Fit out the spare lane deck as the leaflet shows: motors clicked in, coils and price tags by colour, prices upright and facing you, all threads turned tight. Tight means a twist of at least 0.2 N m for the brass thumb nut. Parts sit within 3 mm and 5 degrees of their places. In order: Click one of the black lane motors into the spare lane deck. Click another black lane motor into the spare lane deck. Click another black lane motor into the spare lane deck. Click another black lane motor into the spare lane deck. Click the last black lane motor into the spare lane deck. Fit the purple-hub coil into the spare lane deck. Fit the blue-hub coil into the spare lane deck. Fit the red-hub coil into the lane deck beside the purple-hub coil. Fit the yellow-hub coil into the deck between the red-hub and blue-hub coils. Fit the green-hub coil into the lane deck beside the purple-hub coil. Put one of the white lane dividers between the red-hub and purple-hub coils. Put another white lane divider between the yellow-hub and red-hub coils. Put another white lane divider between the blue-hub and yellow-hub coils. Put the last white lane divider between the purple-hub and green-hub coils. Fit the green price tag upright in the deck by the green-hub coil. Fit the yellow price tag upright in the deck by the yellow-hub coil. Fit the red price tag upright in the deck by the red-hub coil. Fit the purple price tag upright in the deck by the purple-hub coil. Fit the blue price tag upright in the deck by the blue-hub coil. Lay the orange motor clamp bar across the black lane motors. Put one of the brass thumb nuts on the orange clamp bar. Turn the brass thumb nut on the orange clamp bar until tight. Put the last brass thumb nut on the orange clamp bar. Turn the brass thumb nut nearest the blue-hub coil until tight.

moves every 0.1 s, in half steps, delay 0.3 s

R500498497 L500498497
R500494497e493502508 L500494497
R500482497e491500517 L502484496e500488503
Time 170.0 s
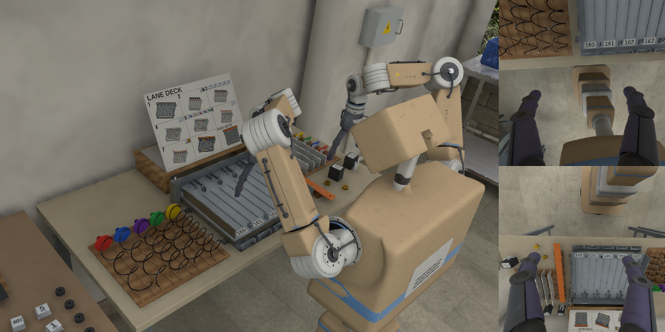C533 R593690580500600500425500434126t500426646i500574647e650615571 L520698533500600500575500566126t500575646i500426647e518623477

R502468496e490492526 L502468496e500474503
R502456496e487482525 L500456497e502462503
R502446496e486474518 L500446497e505456504
R500442497e488464507 L501442494e507454502
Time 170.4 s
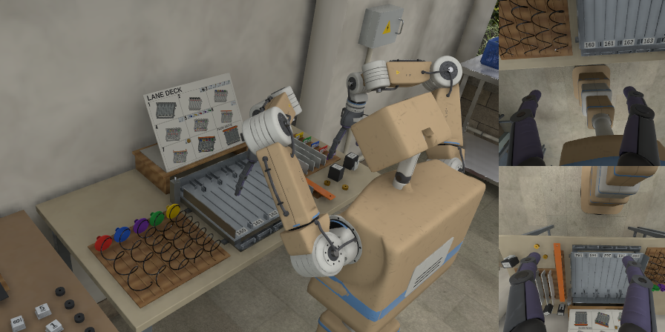C533 R593686580500600500425500434126t500426646i500574647e649614574 L520695533500600500575500566126t500575646i500426647e518620477

R500448497e491460502 L501448494e505456504
R499456496e493460501 L500456497e502462506
R499456496e494458499 L500458497e502462506
R500456497e494458499 L500458497e501462504
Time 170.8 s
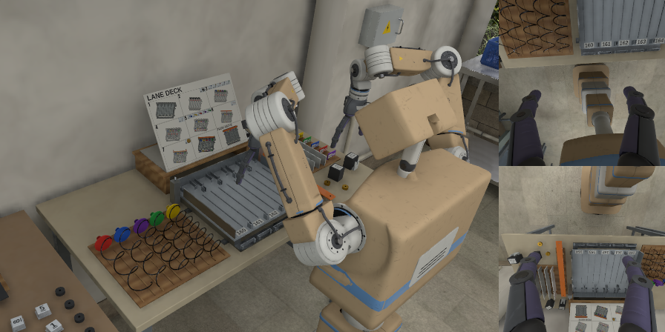C533 R593675580500600500425500434126t500426646i500574647e648607576 L520683533500600500575500566126t500575646i500426647e519610476

R500454497e496458501 L500456497e502460503
R500454497e496458501 L500454497e501460504
R502454496e496458501 L502454496e501460504
R502456496e496458501 L501456494e501460504
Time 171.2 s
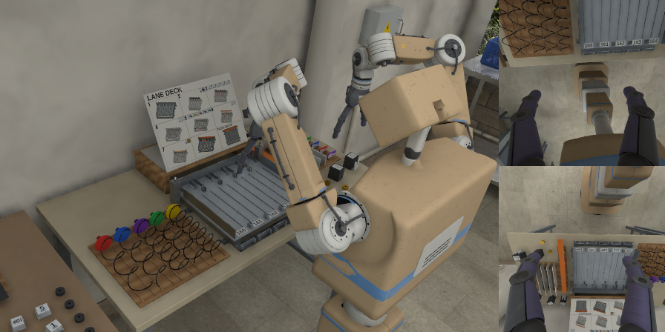C533 R593667580500600500425500434126t500426646i500574647e648599576 L520676533500600500575500566126t500575646i500426647e519601477

R500460497e495460504 L499460496e498462504
R499472496e495466506 L500470497e494468505
R499486496
hold
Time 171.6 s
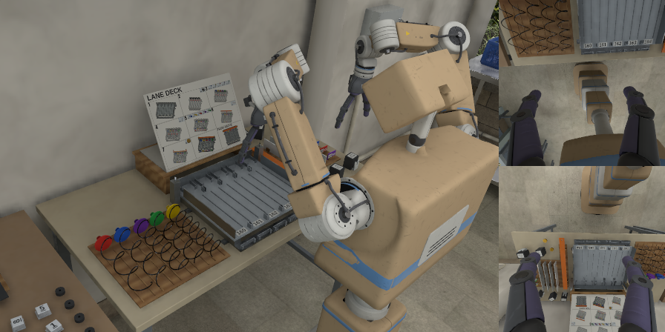C533 R593658580500600500425500434126t500426646i500574647e648590576 L520666533500600500575500566126t500575646i500426647e519593477

hold
hold
R502496496
hold
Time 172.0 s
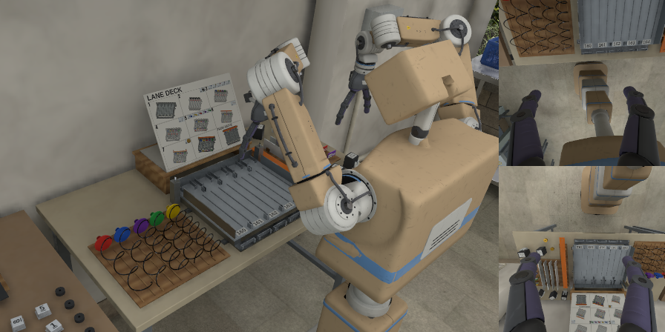C533 R593657580500600500425500434126t500426646i500574647e648587577 L520666534500600500575500566126t500575646i500426647e518591477

B502494500
B506483501
B510470502
B514458503
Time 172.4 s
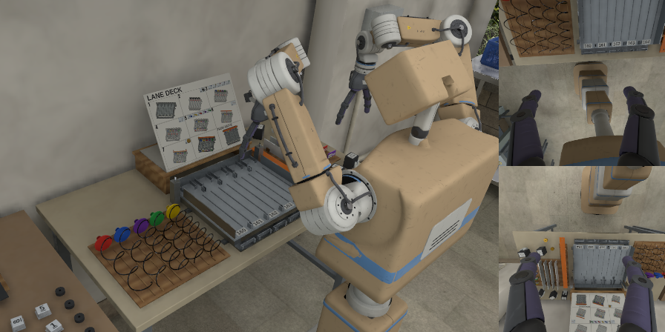C533 R593657580500600500425500434126t500426646i500574647e648587578 L520665534500600500575500566126t500575646i500426647e518590478

B517448503
B519442504
B521437504
B521437504
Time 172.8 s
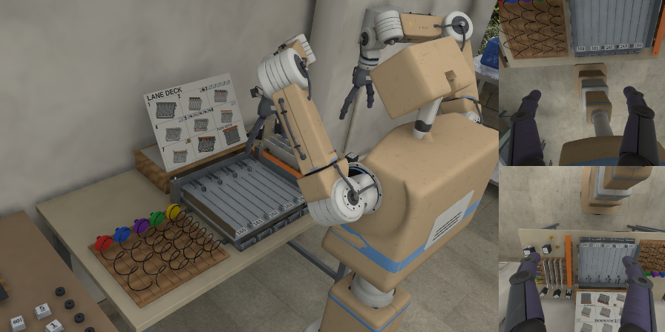C533 R601657595500600500426500433126t500426646i500574647e656588593 L528665548500600500575500567126t500575646i500426647e527591492

B520439504
B518443503
B516451503
B513461502
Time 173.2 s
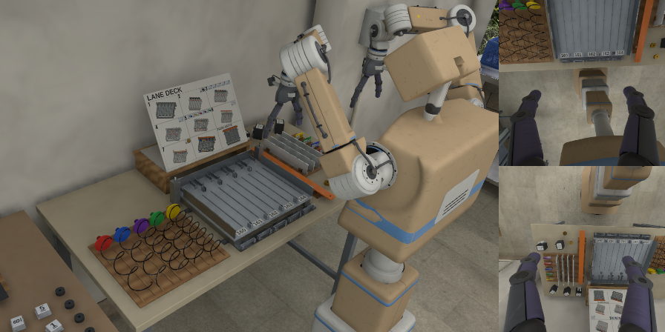C533 R615657621500600500426500432126t500426646i500574647e668587616 L542665573500600499574500568126t500575646i500426647e540590514

B510472502
B505485501
hold
hold
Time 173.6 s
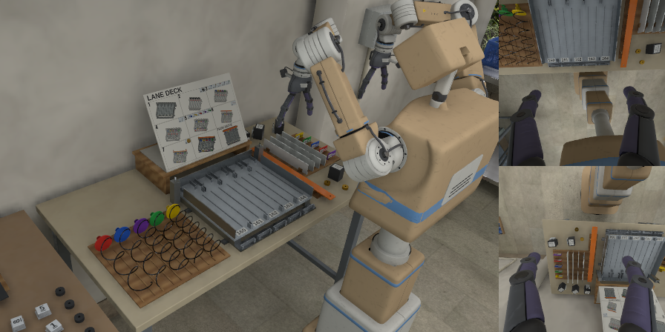C533 R622657634500600500427500432126t500426646i500574647e675587632 L549665586500600499573501568126t500575646i500426647e548590528

hold
hold
hold
hold
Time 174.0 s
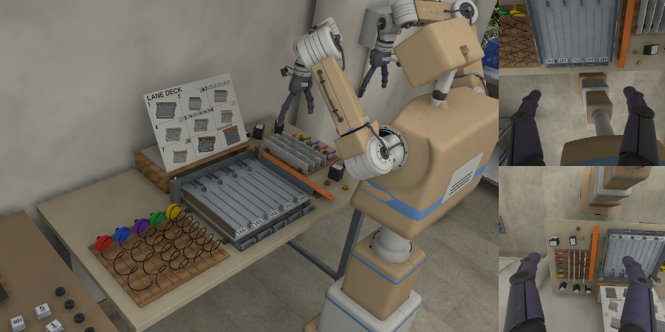C533 R621657634500600500427500432126t500426646i500574647e676587633 L549665585500600500573500568126t500575646i500426647e549590529

hold
hold
hold
hold
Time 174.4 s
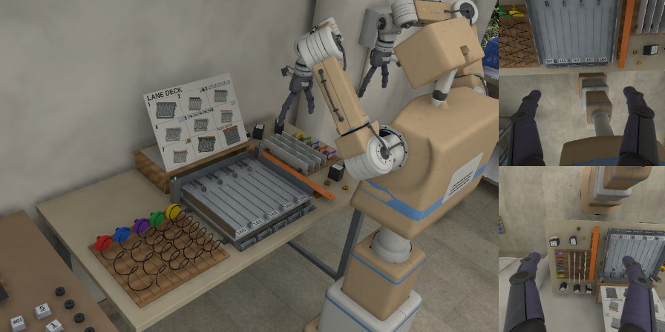C533 R622657635500600500427500432126t500426646i500574647e676587633 L550665587500600499573500568126t500575646i500426647e549590530

R502518509500510500500t500507500i500493500e501504504
R504544522500520500500t500512500i500488500e505508509
R509572538500532500500t500511500i500489500e504522525
R509590548500542500500t500509499i500490499e502542542
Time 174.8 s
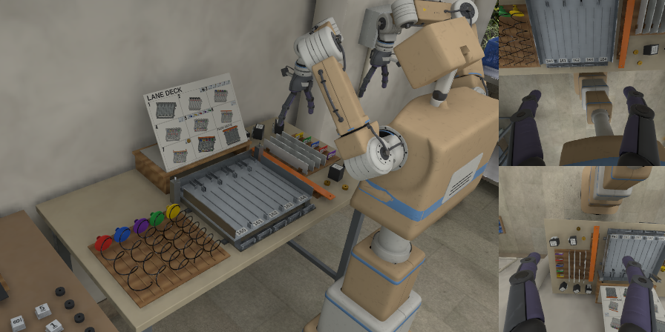C533 R622660636500600500424500435124t500429646i500570647e677588633 L549665586500600500573500568126t500575646i500426647e549590530

R512600554501548502500t500507500i500489500e496556551
R512602554501548502500t500506500i500489500e495562549
R513602556501548502500t500506500i500488500
R512600554501548502500t500506500i500489500
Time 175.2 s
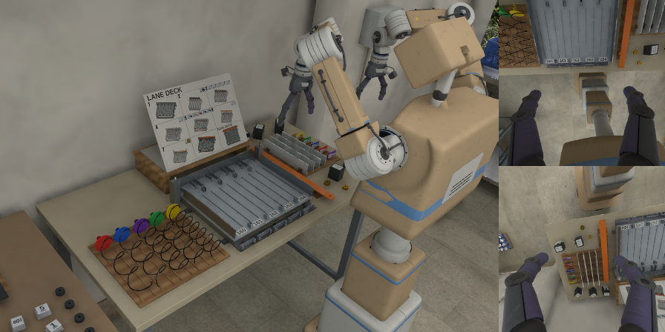C533 R623676645500600500410500456100t500441646i500557647e677595640 L549665586500600500573500568126t500575646i500426647e549590530

R514602555501548502500t500507500i500489500
R514600555503546500500t500508500i500495500
R516602556503548500500t500508500i500495500e493578533
R514600555503548500500t500508500e492582529
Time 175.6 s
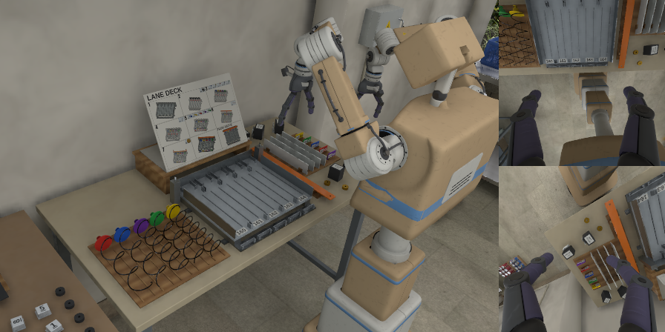C533 R626697657500600499401500488080t500448646i500544647e677608649 L550665586500600500573500568126t500575646i500426647e549590530

R516602556501548502500t500497500i500498500e492592526
R517600555501548502500t500507499i500483497
R517598555501548502500t500504500i500499500e486586511
R517600555503548500500t500513499i500485498e479584506
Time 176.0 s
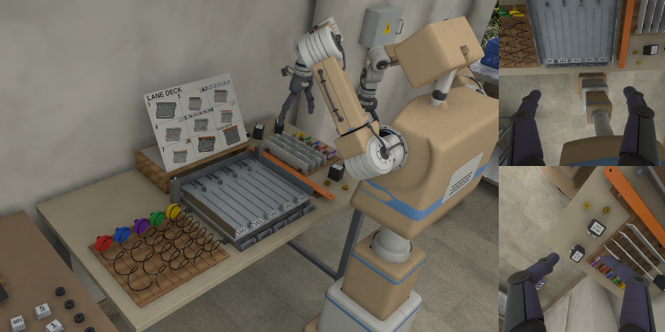C533 R629719669500600499402501522067t500456646i500540647e676625655 L550665586500600500573500568126t500575646i500426647e549590529

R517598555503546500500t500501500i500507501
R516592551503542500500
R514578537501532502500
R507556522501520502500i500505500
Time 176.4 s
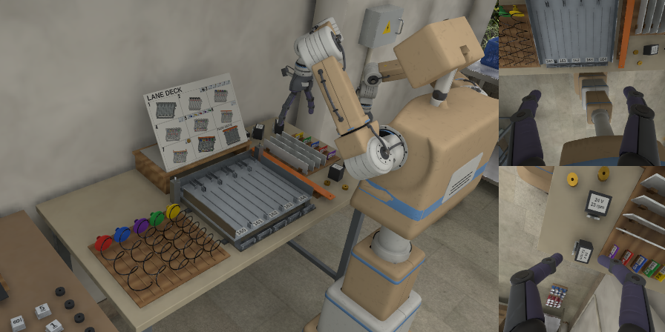C533 R633740681501600499415501553049t500464646i500530646e673641657 L550665586500600500573500568126t500575646i500426647e549590529

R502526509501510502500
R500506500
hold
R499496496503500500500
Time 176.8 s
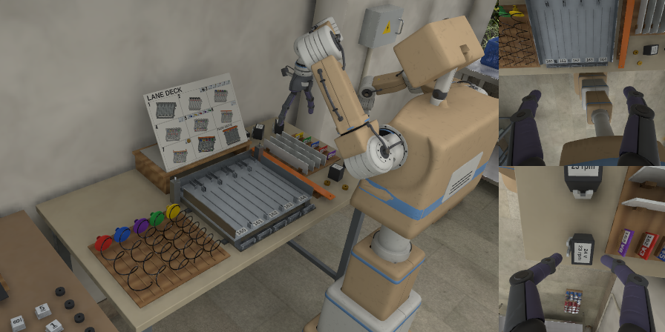C533 R635753687500600499425501567062t500461646i500539646e668652655 L550665586500600500573500568126t500575646i500426647e549590529

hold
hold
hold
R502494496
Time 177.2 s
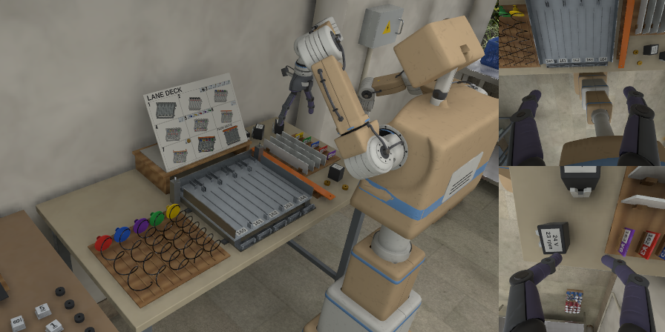C533 R635753687500600500426500567062t500461646i500539646e668652655 L550665586500600500573500568126t500575646i500426647e549590529

R508494481500498500500
R520494454500492500500
R530494437500490500500
R531494433501490502500
R524494446501492502500
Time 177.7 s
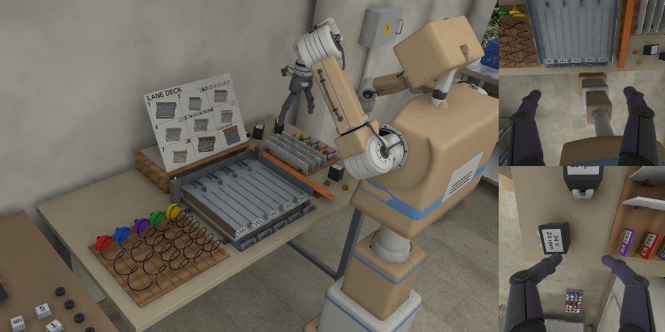C533 R636753684500600500424500565062t500461646i500539646e672651656 L549665586500600500573500568126t500575646i500426647e549590529

hold
R503496490
hold
hold
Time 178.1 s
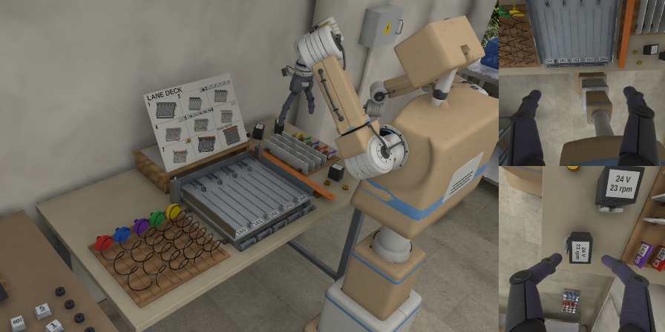C533 R641753674499600501421499561062t500461646i500539646e682649658 L550665586500600500573500568126t500575646i500426647e549590529

hold
hold
R501494494
R502494493
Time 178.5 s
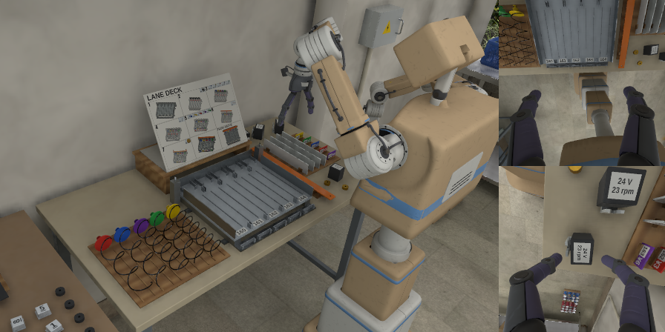C533 R641753674499600501421499561062t500461646i500539646e682649658 L550665586500600500573500568126t500575646i500426647e549590530

R501494494
hold
hold
R500514497t500502500i500498500
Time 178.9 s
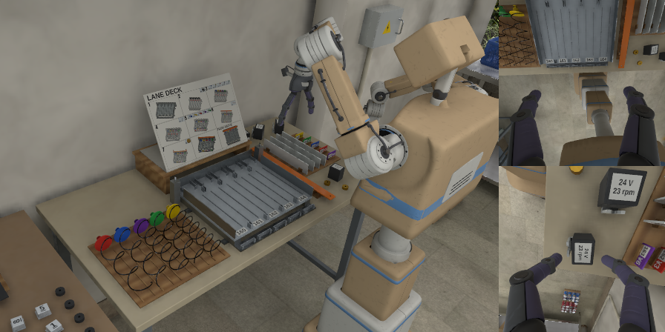C533 R641752674499600501421499561062t500461646i500539646e682649658 L550665586500600500573500568126t500575646i500426647e549590530

R499530498499498498500t500505500i500495500e475518497
R499532498e472518496
R499524498500500500500t500505500i500495500
R500512497t500505500i500495500
Rt500505500i500495500
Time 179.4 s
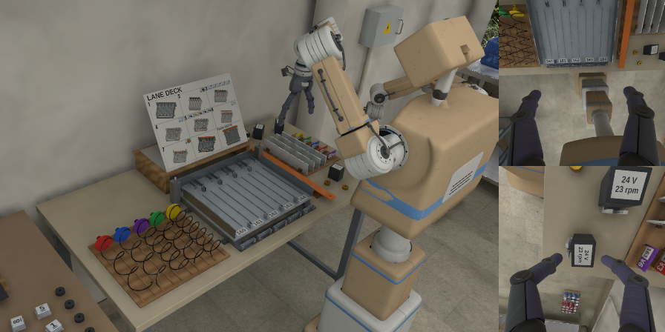C533 R641757674500600500420500560055t500464646i500536646e679651657 L550665586500600500573500568126t500575646i500426647e549591529

Rt500505500i500495500
Rt500505500i500495500
Rt500505500i500495500
Rt500505500i500499500
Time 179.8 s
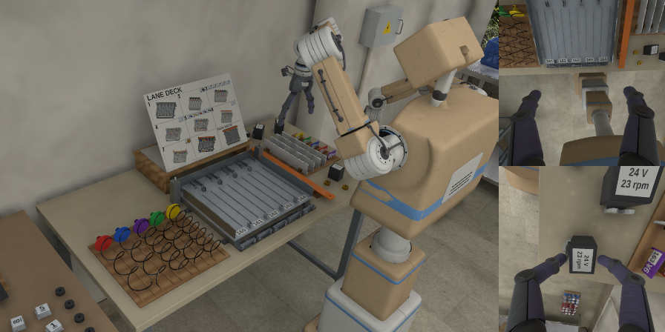C533 R641759674500600500421500561044t500470646i500531647e679653657 L550665586500600500573500568126t500575646i500426647e549590529

Rt500503499i500494499
R499496496t500510497i500483495
Rt500517494i500472490
Rt500519493i500471489
Rt500520493i500471489
R500496497
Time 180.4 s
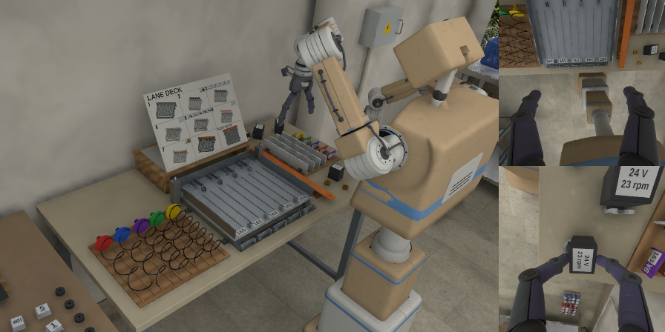C533 R641759674500600500421500561036t500474646i500527646e679653657 L550665586500600500573500568126t500575646i500426647e549590529

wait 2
R500484497
R500462497
R499428496
R499394493
R507374482
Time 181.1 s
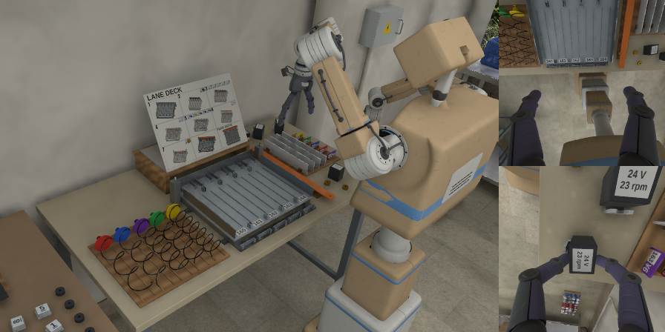C533 R641755674500600500421500561036t500474645i500527646e680651657 L550665586500600500573500568126t500575646i500426647e549590529

R516368465e542428498
R520380457e542436495
R519406463e531454494
R513442475e515476496
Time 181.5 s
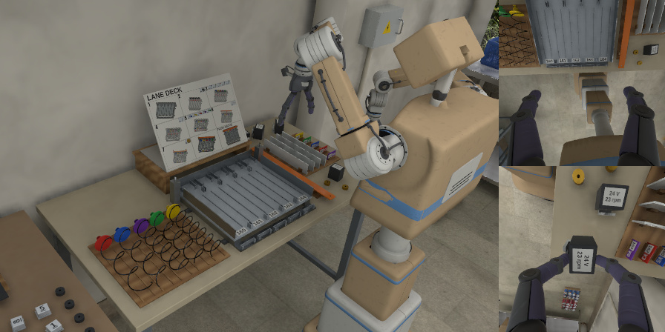C533 R642734671499600501421499561036t500474645i500527646e689638658 L550665586500600499573500568126t500575646i500426647e549590529

Re504490499
R501492494
hold
hold
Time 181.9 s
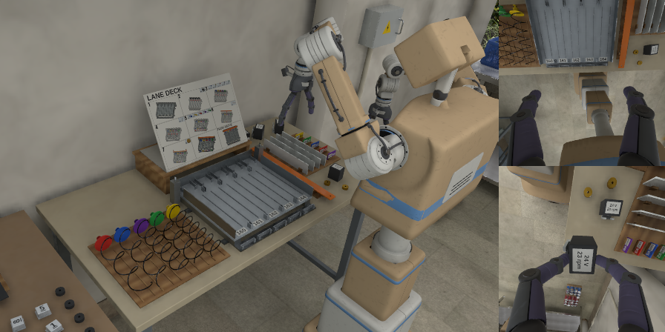C533 R645721666499600500421499561036t500474645i500527646e694632657 L550665586500600500573500568126t500575646i500426647e549590530

B501500503
B503501510
B506503522
B508505534
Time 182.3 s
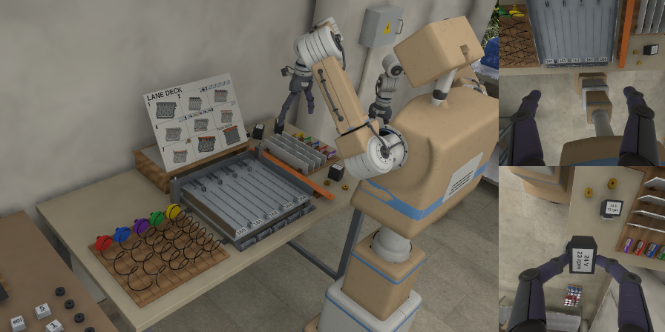C533 R644721666500600500420500560036t500474645i500527646e693632657 L549665586500600500573500569126t500575646i500426647e549590529

B511507546
B514509556
B517510565
B518511572
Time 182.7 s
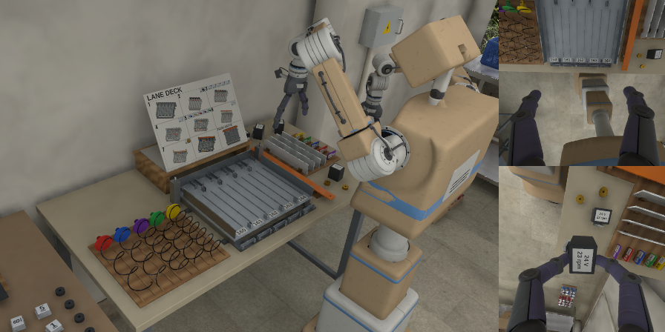C533 R626721667500600500414500552036t500474645i500527646e678632662 L540665578500600499565500576126t500575646i500426647e546590523

B519512577
B520513582
B521513584
B521513582
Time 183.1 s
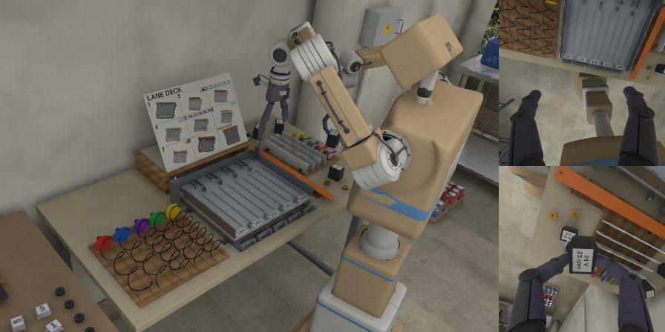C533 R595721665500600500407500536036t500474645i500527646e644632670 L526665562500600500551500586126t500575646i500426647e542590507

B521513582
B519512577
B517511570
B516510563
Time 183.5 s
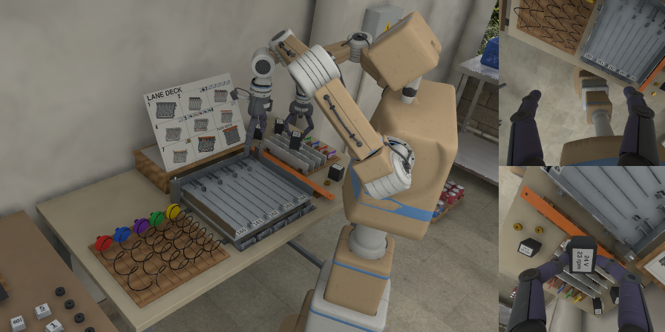C533 R550721651500600500400500510036t500474645i500527646e602632670 L511665533500600500526500597126t500575646i500426647e541590487

B514508554
B511506544
B508505533
B505503522
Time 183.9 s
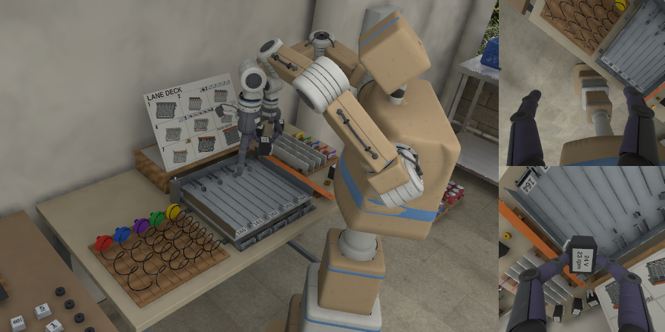C533 R527721638500600500400500494036t500474645i500527646e570632663 L507665515500600500511500599126t500575646i500426647e544590472

hold
hold
hold
hold
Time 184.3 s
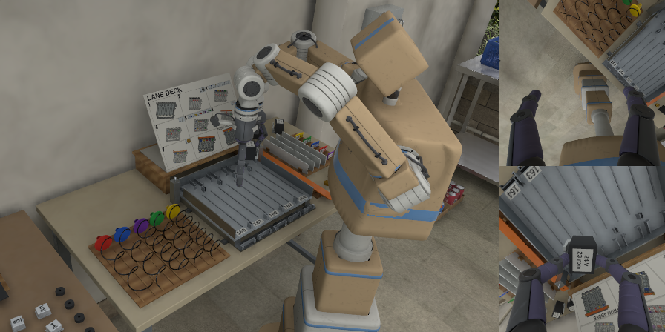C533 R517721631500600500401500487036t500474645i500527646e558632659 L506665507500600500504500600126t500575646i500426647e546590466

hold
hold
hold
hold
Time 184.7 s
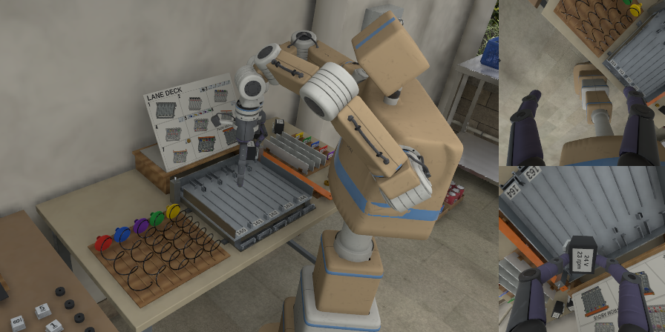C533 R517721631500600500401500487036t500474645i500527646e558632659 L506665507500600500504500600126t500575646i500426647e545590467

hold
R502502516500514500500
R503510536500532500500e509496505
R505520559500550500500
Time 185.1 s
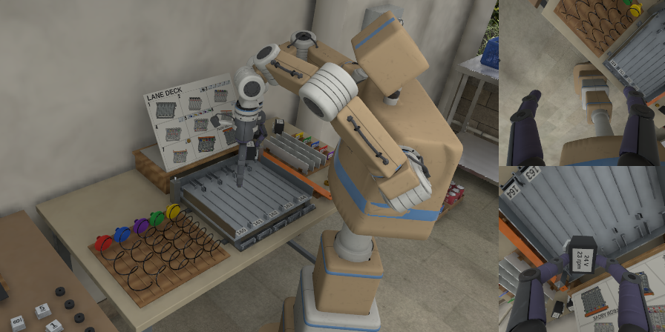C533 R518721631500600500401500487036t500474645i500527646e559632659 L506665507500600500504500600126t500575646i500426647e545590467

R505524575500562500500
R506530586500572500500
R506530586503572500500
R508528582503568500500
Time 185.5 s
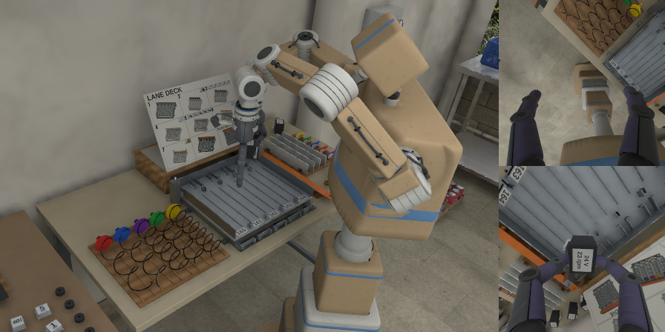C533 R518725642500600500402500519036t500474645i500527646e563633662 L506665507500600500504500600126t500575646i500426647e546591467

R507526575501562502500
R508528557501548502500
R507528535501530502500
R504518515
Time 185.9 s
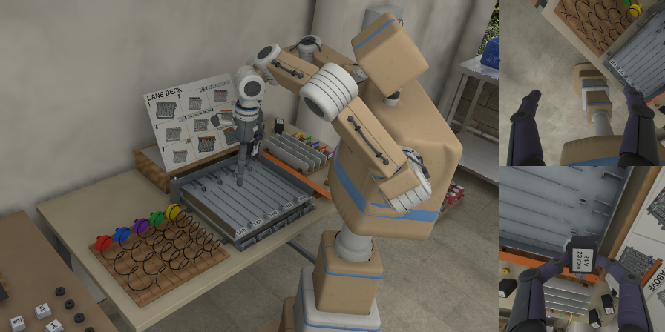C533 R519732660500600500423501563036t500474645i500527646e567638665 L506665508500600500504500600126t500575646i500426647e546591467

R502504503500504500500
hold
hold
R502494496503500500500
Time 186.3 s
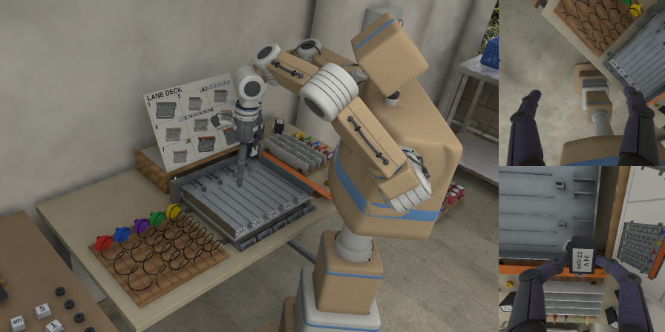C533 R519737665500600500432500573036t500474645i500527646e567641666 L506665507500600500504500600126t500575646i500426647e546591467

hold
R502502496t500529487i500458480
R505514496t500536482i500450471
R505526496t500537481i500449469
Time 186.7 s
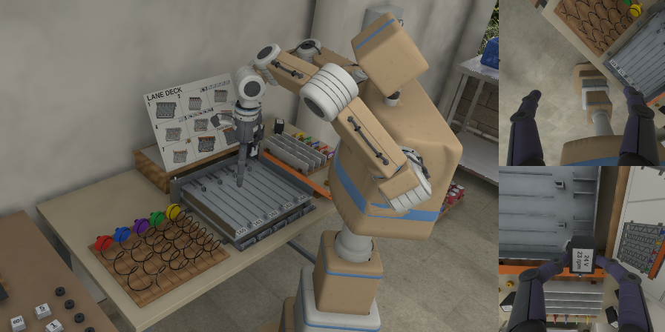C533 R519737665500600501432500574036t500474645i500527646e567641666 L506665507500600500504500600126t500575646i500426647e546591467

R503534500
R500534500
R502530499
R503522498500500500500
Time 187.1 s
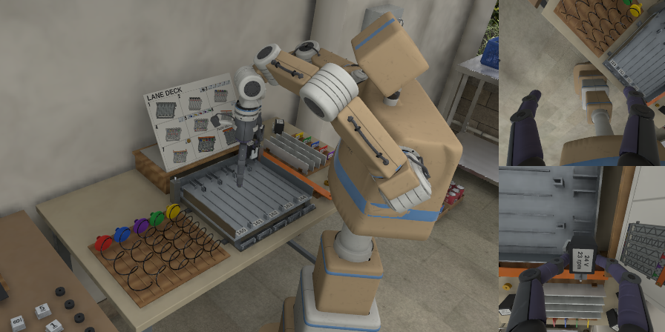C533 R519742665501600501432500573035t500475645i500527646e566644665 L506665507500600500504500600126t500575646i500426647e546591467

R503518498
R503514498
R503510498
R503512498
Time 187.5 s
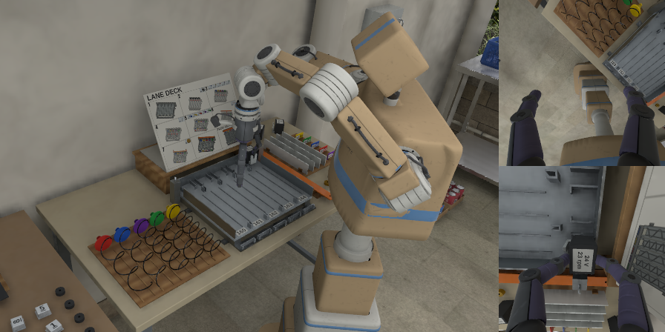C533 R519748665501600500432500573035t500475645i500527646e564647664 L506665507500600500504500600126t500575646i500426647e546591467

R503522500
R504524499
R503516500
R503506500
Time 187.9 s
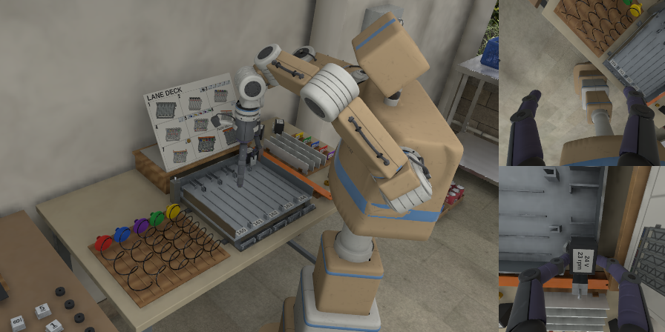C533 R519750665500600500432500573035t500476644i500526645e563648663 L506665507500600500504500600126t500575646i500426647e546591467

R503494500
R503488500
R504488499
hold
